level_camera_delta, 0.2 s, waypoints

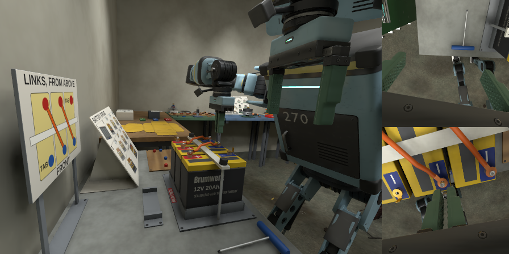R 110 127 645, 1 100 0, -28 0 96, 7. L 169 21 292, 1 100 0, -11 0 99, 110. Base. Camera 352, 1 19 98, 100 -5 0

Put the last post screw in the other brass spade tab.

R513499449501507500493 L500499501500500501500 B500501500
